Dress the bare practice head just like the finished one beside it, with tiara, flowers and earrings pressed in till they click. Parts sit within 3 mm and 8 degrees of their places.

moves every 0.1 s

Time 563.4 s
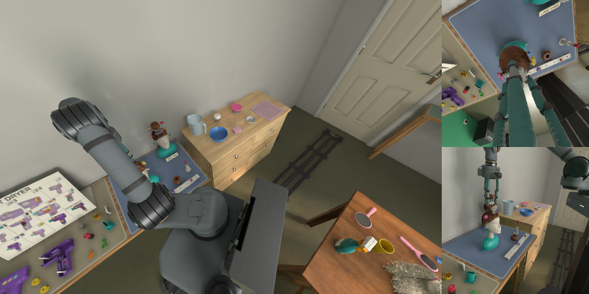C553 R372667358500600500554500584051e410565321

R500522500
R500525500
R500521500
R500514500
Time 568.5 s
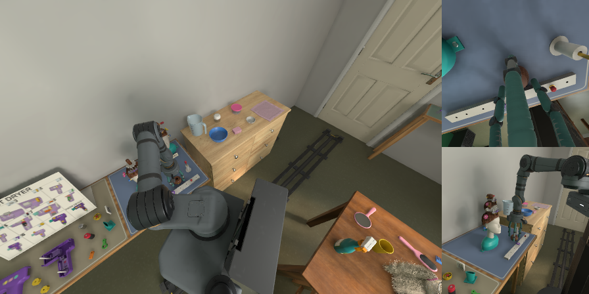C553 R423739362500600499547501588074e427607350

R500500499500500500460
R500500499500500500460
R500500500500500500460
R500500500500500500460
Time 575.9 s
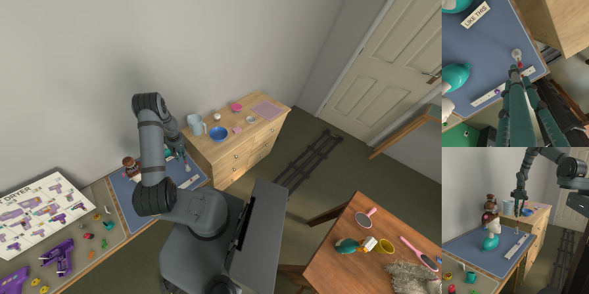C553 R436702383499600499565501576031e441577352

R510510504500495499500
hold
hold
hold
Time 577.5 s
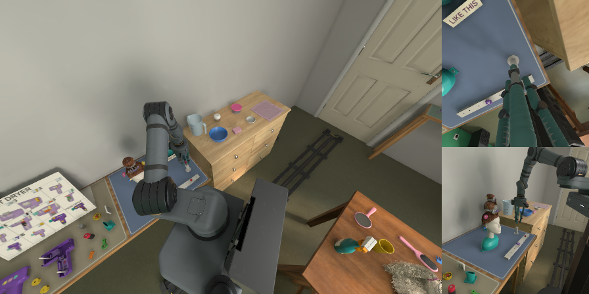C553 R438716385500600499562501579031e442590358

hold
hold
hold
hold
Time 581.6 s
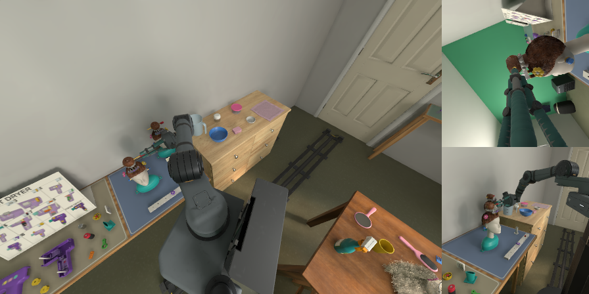C553 R386674370422499437475593529013e453626384

R484500487
R489500491
R494500495
hold
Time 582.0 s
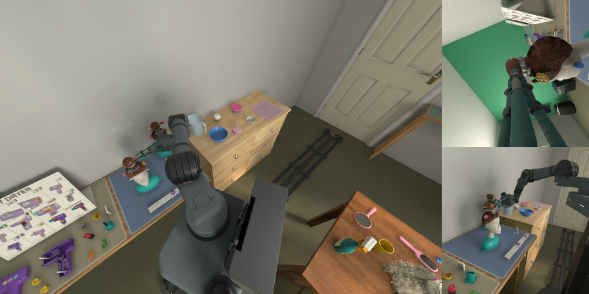C553 R382674367422499437475593529013e448625383

hold
hold
R500499500500500500513
hold
R500500500
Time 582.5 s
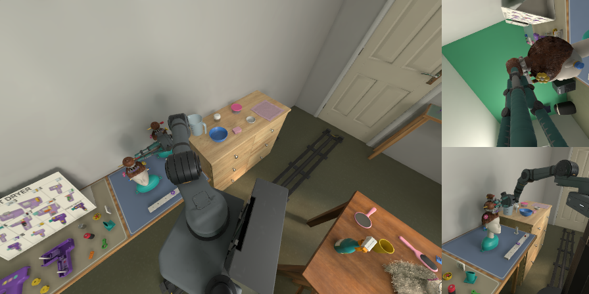C553 R382674367422499437475593529022e448624383

hold
hold
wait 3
R508500506
R516499512
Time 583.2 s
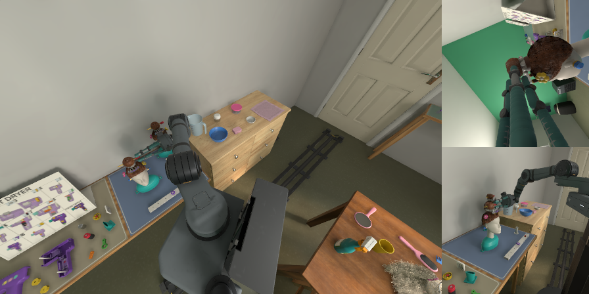C553 R382674367422499437475593529026e449625383

R526496514
R532491511500500500540
R537487508500500500540
R538485505500500500540
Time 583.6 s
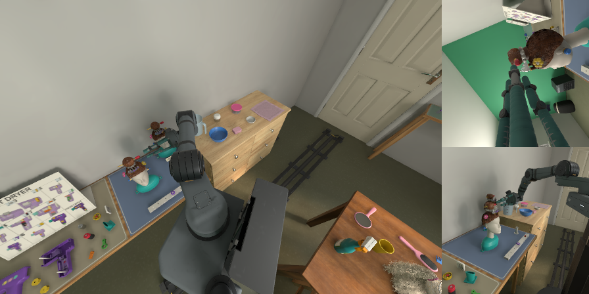C553 R396670372422499438476593529031e459621387

R531487503499499500540
R521491502499499500540
R510496500500499501540
R503499500500499501540
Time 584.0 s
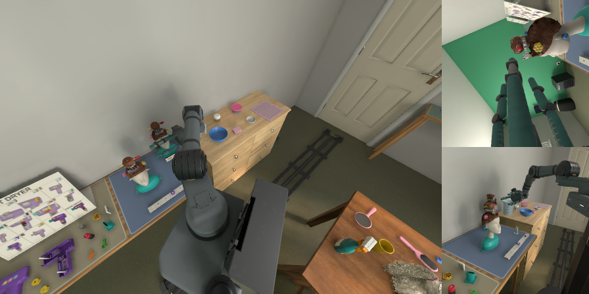C553 R405666373422499438476593529061e466616389

R500500499500499500540
R499500500500500500540
R500500500500500500540
R500500500500500500536
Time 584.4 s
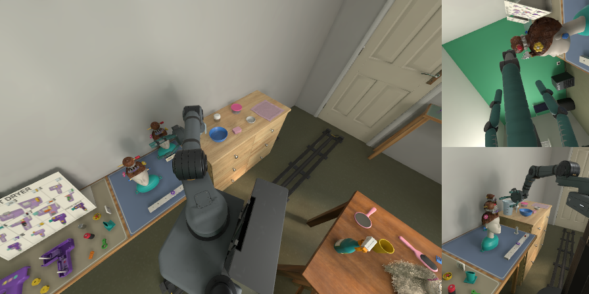C553 R406666373422499437475593529101e466617389

hold
hold
hold
hold
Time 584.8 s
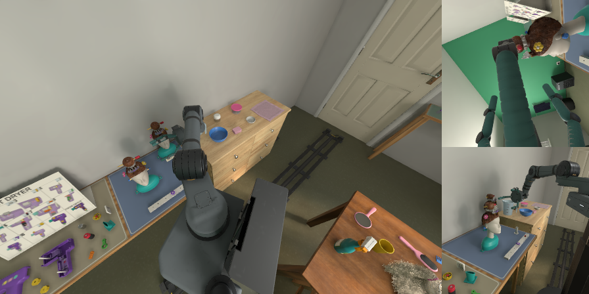C553 R406666373422499437475593529128e466617389

hold
hold
hold
hold
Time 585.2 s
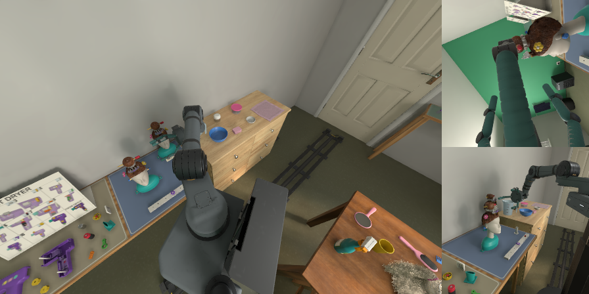C553 R406666373422499437475593529128e466617389

hold
hold
hold
hold
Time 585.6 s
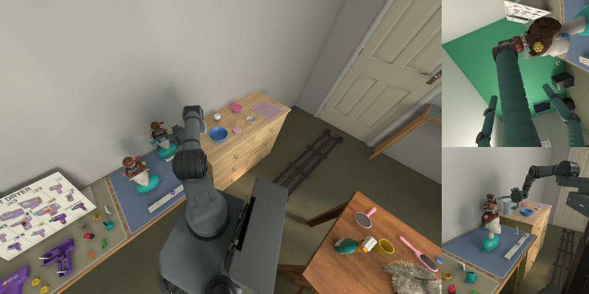C553 R406666373422499437475593529128e466617389

done
